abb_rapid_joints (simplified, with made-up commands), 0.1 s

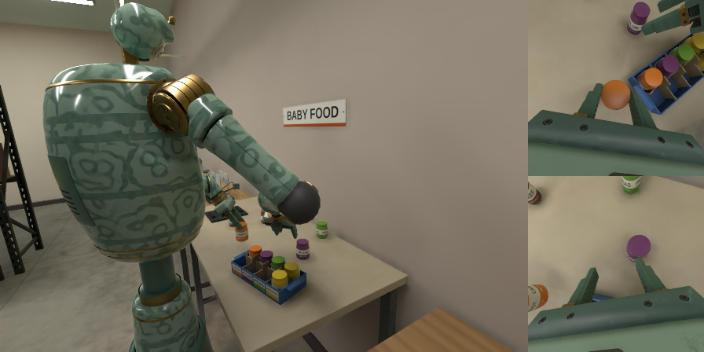R joints 28 43 -67 105 34 -65 -111, 423 -174 965, 53 17 -83, 29 -96 -1, 64. L joints 49 30 -97 108 36 -59 -118, 352 5 985, 36 -44 -82, -78 -63 -1, 46. Torso joints 549. Base. Camera -264 -731 1388, 71 68 -21, 68 -73 -5
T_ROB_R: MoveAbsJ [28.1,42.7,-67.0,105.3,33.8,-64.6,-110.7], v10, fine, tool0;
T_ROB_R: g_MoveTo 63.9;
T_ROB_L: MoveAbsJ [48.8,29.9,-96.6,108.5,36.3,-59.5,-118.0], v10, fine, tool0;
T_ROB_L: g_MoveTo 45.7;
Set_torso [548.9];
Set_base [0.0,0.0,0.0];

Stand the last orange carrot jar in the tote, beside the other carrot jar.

T_ROB_R: MoveAbsJ [29.8,40.4,-64.3,98.6,34.3,-65.5,-106.9], v300, fine, tool0;
T_ROB_L: MoveAbsJ [51.5,27.7,-99.7,109.3,39.2,-56.7,-124.2], v200, fine, tool0;
T_ROB_L: g_MoveTo 35.6;
